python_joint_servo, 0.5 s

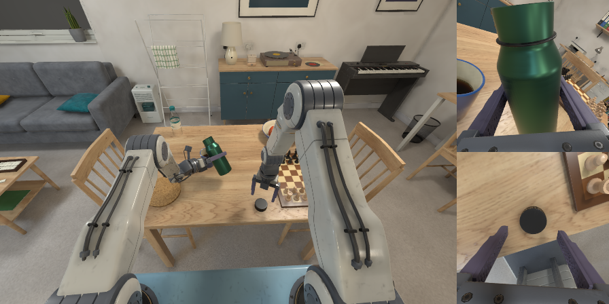R joints -1 52 108 1 20 -154, 695 -175 87, 0 0 -100, -43 -90 0, 80. L joints 2 80 77 121 67 59, 906 11 143, 61 -77 -17, -54 -56 62, 69. Torso joints 765. Camera 244 -4 763, 74 -3 -67, -5 -100 0
right.servo_j([-0.021, 0.903, 1.886, 0.011, 0.350, -2.682])
right.gripper.move(0.080)
left.servo_j([0.028, 1.395, 1.343, 2.118, 1.176, 1.028])
left.gripper.move(0.069)
torso.move(0.765)

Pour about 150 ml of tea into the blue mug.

right.servo_j([-0.021, 0.902, 1.887, 0.011, 0.349, -2.681])
left.servo_j([0.202, 1.213, 1.641, 2.083, 1.221, 0.529])
left.gripper.move(0.059)
